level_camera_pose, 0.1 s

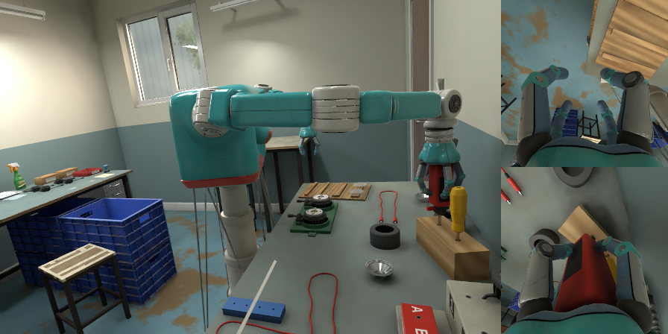R 435 294 737, -2 100 -2, -9 -3 -100, 35, tips 0 -23 121, 28 0 122, 0 25 122, -20 0 121. L 246 301 1450, -1 100 0, 56 1 -83, 64, tips 0 39 123, 39 0 123, 0 -38 123, -39 0 123. Base. Camera 453, -3 23 97, 99 13 0
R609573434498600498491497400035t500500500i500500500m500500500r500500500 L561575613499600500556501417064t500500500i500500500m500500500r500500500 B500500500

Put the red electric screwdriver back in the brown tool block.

R609574434499600498491498400020t500518490i473500486m500474485r524500484 L562575613499600500556501417064t500499500r499500500
